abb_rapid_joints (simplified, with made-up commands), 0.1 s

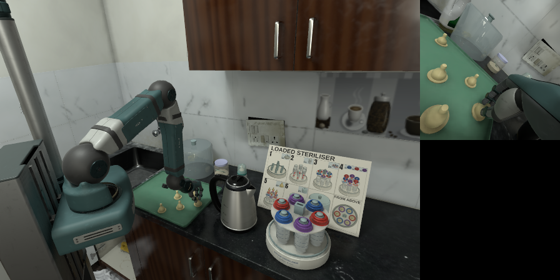R joints -35 63 122 -51 0, 435 283 46, 12 9 -99, 81 57 15, 4, tips 15 37 125, 24 56 126, 7 57 126. Torso joints 805. Base. Camera 164 -662 752, 33 86 -38, 92 -38 -7
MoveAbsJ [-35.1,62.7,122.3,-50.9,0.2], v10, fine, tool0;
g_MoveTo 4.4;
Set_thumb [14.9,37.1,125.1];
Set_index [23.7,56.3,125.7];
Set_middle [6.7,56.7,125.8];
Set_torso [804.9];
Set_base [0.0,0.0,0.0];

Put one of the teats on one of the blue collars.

MoveAbsJ [-35.0,58.5,124.4,-48.8,0.1], v200, fine, tool0;
g_MoveTo 0.0;
Set_thumb [15.1,40.8,124.1];
Set_index [23.1,54.6,125.0];
Set_middle [6.6,55.0,125.0];
